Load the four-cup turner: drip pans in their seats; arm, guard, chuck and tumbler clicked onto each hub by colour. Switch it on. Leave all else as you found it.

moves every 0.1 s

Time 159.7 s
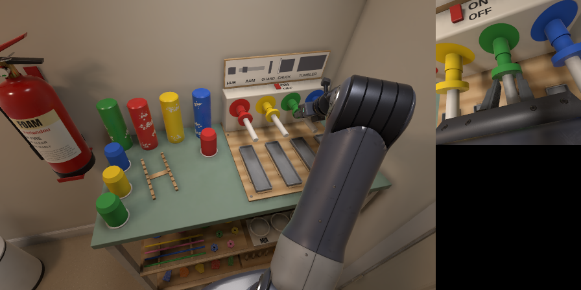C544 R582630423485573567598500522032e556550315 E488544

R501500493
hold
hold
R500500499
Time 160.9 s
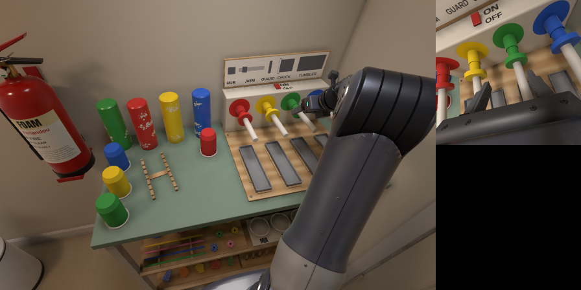C544 R578619412482575564598508518072e552543305 E488544

R456479465488508514500
R451488465486509515500
R447495466486509515500
R446499468486509515500
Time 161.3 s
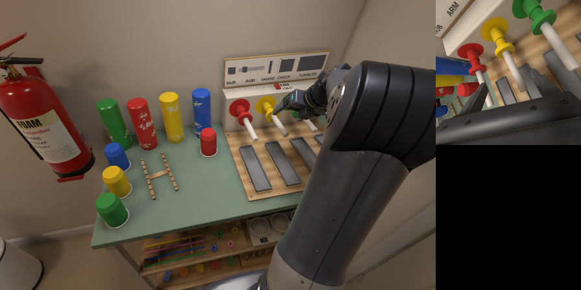C544 R555613396472582550594533499086e543536294 E488544

R445503469485509514500
R445506469485509513500
R443508469485509513500
R444508470485508513500
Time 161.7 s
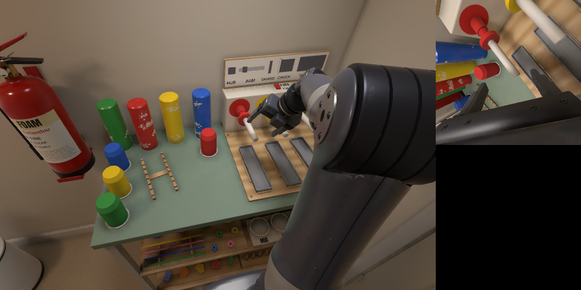C544 R531615383462585536585548477086e536533286 E488544

R445509471484508512500
R444510471484509511500
R443511471484509511500
R444511471484509511500
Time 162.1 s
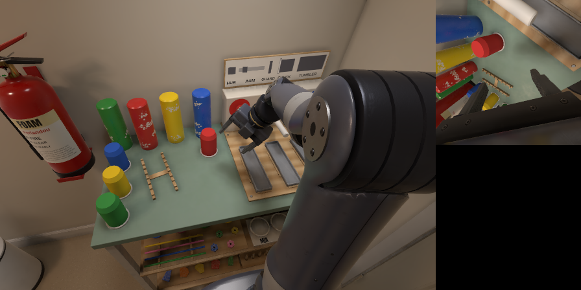C544 R507620370452585522572552455086e532532282 E488544

R445511471483509510500
R444511471483509510500
R444512472483509509500
R444512472483509509500
